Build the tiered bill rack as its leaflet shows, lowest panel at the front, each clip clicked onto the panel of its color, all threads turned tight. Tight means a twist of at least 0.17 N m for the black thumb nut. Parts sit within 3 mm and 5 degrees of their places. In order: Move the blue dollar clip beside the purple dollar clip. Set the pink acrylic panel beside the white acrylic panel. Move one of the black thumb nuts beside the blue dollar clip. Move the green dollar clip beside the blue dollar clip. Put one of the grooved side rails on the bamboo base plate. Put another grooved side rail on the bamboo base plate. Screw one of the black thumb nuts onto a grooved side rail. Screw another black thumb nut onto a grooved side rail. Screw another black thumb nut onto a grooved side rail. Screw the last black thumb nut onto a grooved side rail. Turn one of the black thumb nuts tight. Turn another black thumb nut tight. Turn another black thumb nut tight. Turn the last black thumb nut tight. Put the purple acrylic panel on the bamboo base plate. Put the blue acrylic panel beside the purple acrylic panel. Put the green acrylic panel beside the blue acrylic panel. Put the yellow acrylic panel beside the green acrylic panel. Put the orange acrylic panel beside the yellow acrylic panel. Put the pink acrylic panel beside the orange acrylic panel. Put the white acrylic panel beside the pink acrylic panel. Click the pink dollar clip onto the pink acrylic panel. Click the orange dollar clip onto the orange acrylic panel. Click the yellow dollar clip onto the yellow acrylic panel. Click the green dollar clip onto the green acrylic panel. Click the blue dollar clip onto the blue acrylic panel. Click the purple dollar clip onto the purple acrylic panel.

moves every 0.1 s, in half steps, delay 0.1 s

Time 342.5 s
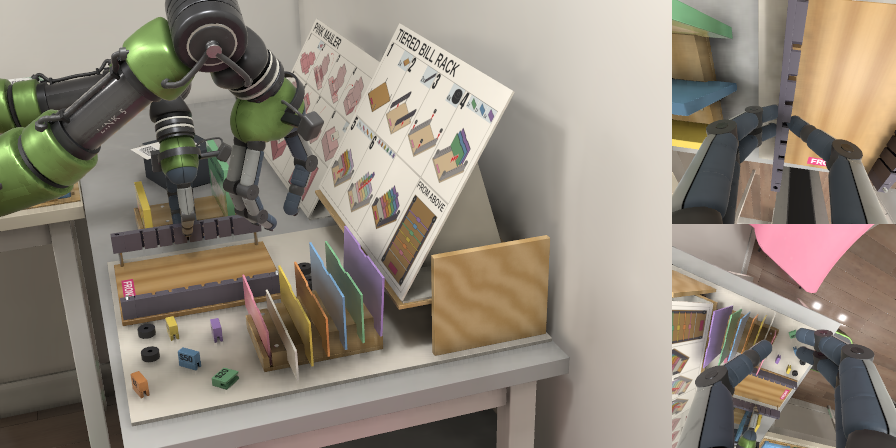C524 R478604498500600500430500428026t500478645i512521646m488521646e391592491 L432653602497600509527510404008t500512645i512488646m488487646e343597602

hold
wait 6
L498500500
L498500498500502500500
hold
hold
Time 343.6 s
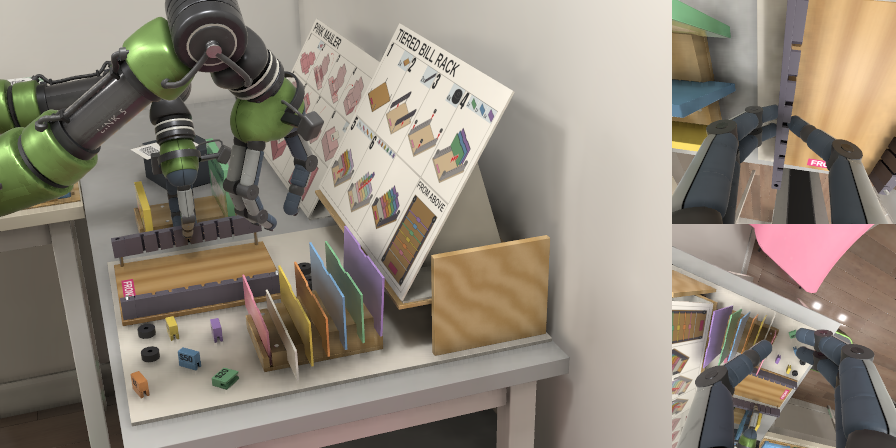C524 R478604498500600500430500428026t500478645i512521646m488521646e391592491 L432654602497600509527510404008t500512645i512488646m488487646e343597602

L498498498498502500500
hold
L498498500500500500500
L498498502500498500500
L498498504500496500500
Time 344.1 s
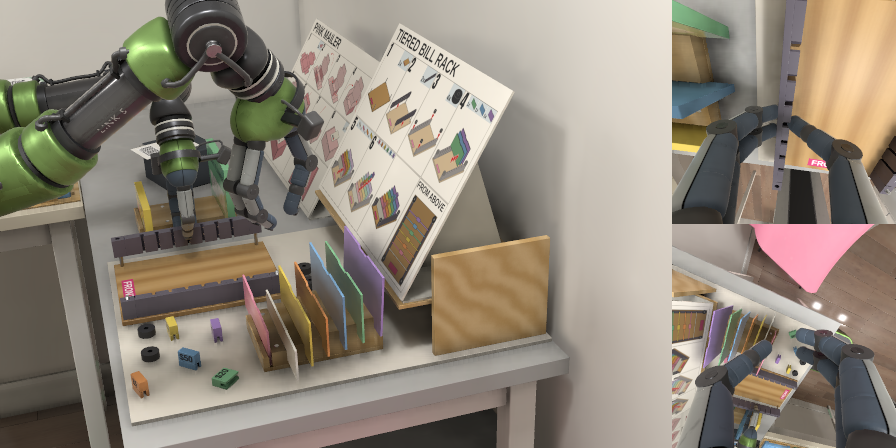C524 R478604498500600500430500428026t500478645i512521646m488521646e391592491 L432654602497600509527510404008t500512645i512488646m488488646e343597602

L498498504500496500500
L498498504500496500500
hold
L498498502500500500500
L498498500500502500500
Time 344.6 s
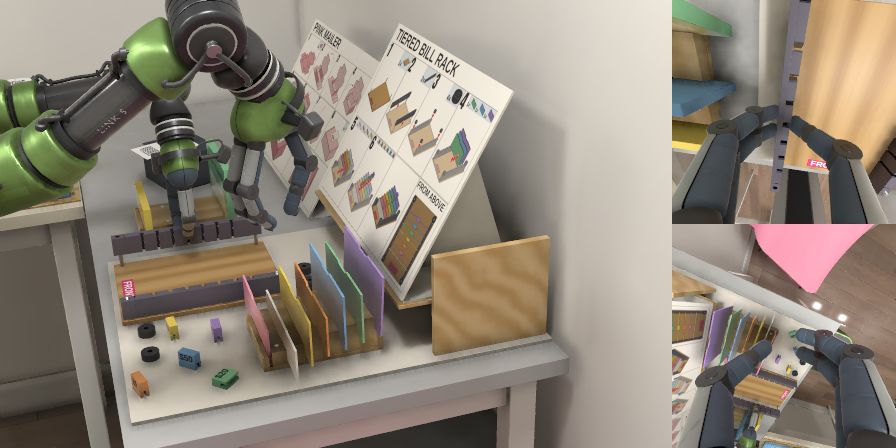C524 R478604498500600500430500428026t500478645i512521646m488521646e391592491 L432654602497600509529510405008t500513645i512488646m488488646e343597602

hold
L498498498500502500500
hold
hold
hold
hold
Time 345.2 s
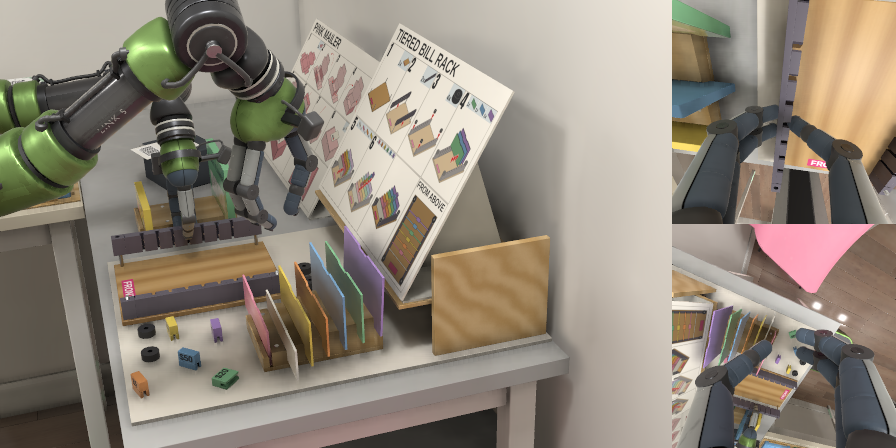C524 R478604498500600500430500428026t500478645i512521646m488521646e391592491 L432654602497600509528510404008t500513645i512488646m488488646e343597602

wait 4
L498502500
L498506500
L498514500
L498520502
L498522502
L498520502
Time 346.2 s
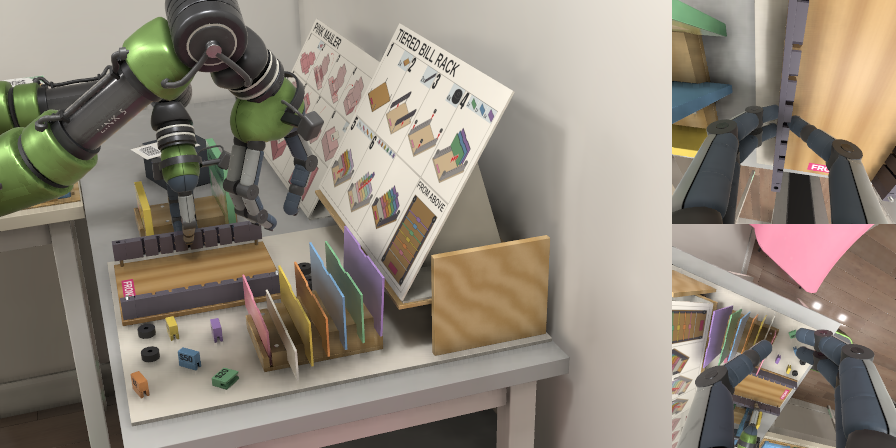C524 R478604498500600500430500428026t500478645i512521646m488521646e391592491 L432658602496600509528510404008t500513645i512488646m488488646e344597602

L498514502
L498508502
hold
L498500500
hold
hold
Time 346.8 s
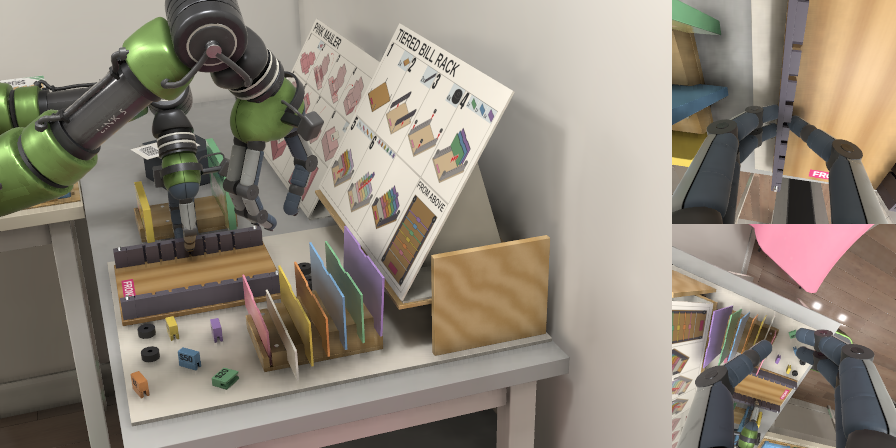C524 R478604498500600500430500428026t500478645i512521646m488521646e391592491 L432660602497600509528510404008t500513645i512488646m488488646e344597602

R489508509t500497500i500502500m500503500 Lt500488495i500511495m500511495
R475518519 Lt500501500i500501500m500501500
R453538539 L498492500t500502500i500499500m500499500
R433556554 L498480498t500503500i500497500m500497500
R415574572 L505460495500498500500t500503500i500497500m500497500
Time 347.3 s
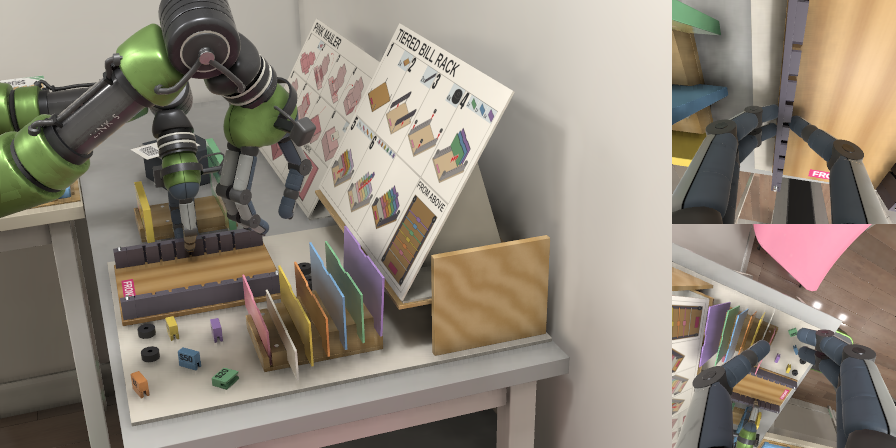C524 R475607501500600500430500429031t500475645i512523646m488523646e387593492 L432660602497600509528510404011t500515645i512487647m488486647e344597602

R401584581 L517444490498494498500t500507500i500492500m500492500
R395590584 L545442481498486498500t500507500m500493500
R395592586 L572454473496478498500m500495500
R397592586 L607476465494468497500
R397592586 L628498459493460495500
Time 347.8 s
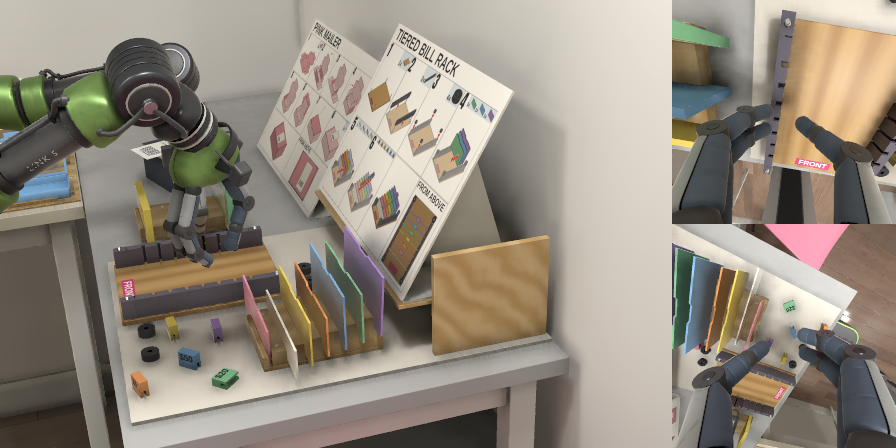C524 R452628520500600500430500428031t500475645i512523646m488524646e357599494 L441649599497600508536508407027t500522645i512479647m488479646e353594602

R397592586 L642510457493456495500
R397590584 L643516455493454493500
R406584575 L630516459493458493500
R420576565 L609518465495464493500
R442560547 L578518475497474496500
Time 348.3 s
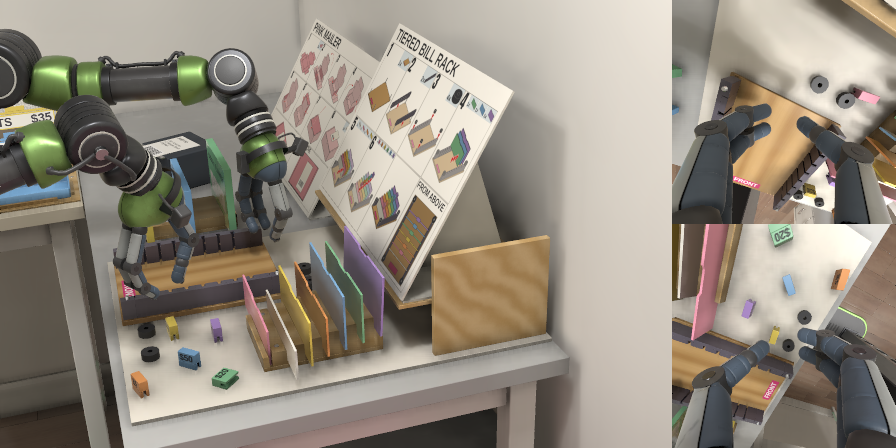C524 R433646537500600499430500428031t500475645i512523646m488524646e342598488 L469652590498600502562503422028t500523645i512478647m488478646e373584601

R462544530 L548520484499484496500
R480528516 L523516495498492498500
R491516507 L506510499
R496506501 L500504500
L496500500500500498500
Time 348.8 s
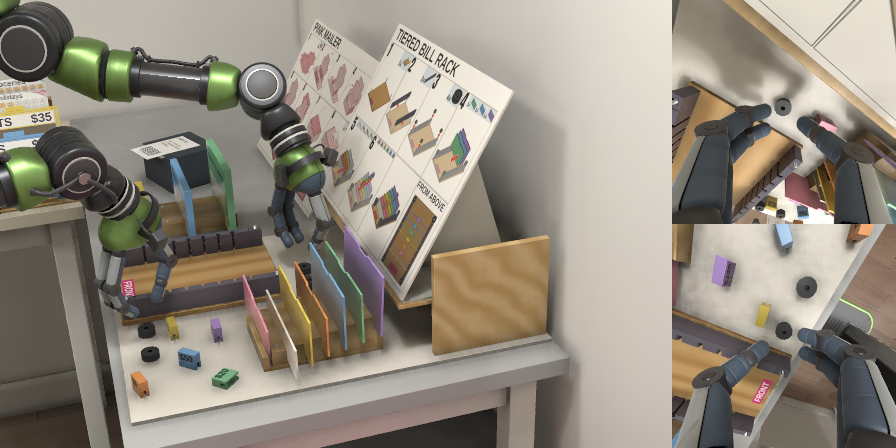C524 R425656543500600500430500428031t500475645i512523646m488524646e340597484 L480655587499600500571500430028t500523645i512478647m488478646e384576599

hold
hold
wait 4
R500500500
hold
hold
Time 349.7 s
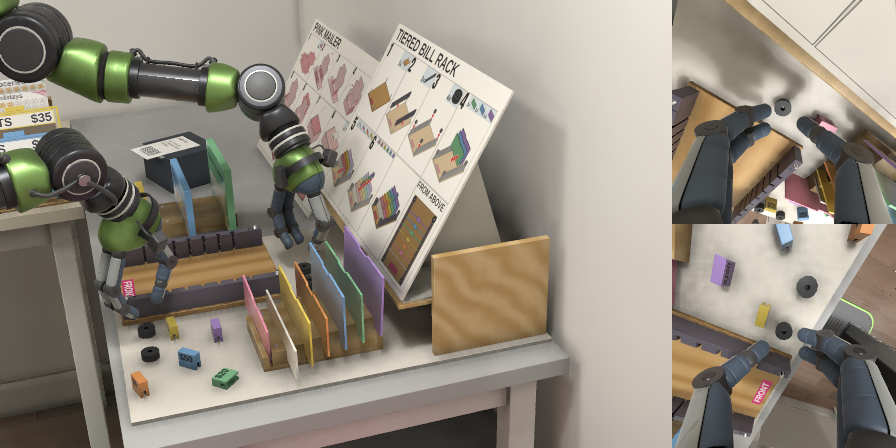C524 R425656543500600500430500428031t500475645i512523646m488524646e340597484 L480656586500600500571500430028t500523645i512478647m488478646e384576599

hold
R498506500500502500500 L500506502
R500516500 L500516502
R502530502 L500528504
R502538502 L498536502
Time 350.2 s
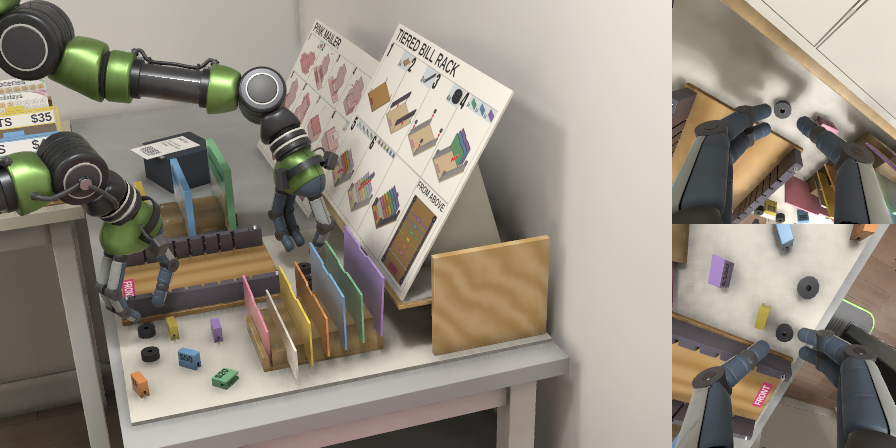C524 R425658543500600500430500429031t500475645i512523646m488524646e340598485 L480658587500600500571500430028t500523645i512478647m488478646e386575599

R500540502 L498540502
R498536500 L498534502
R498526500 L496524500
R498516500 L498514500
L496506500
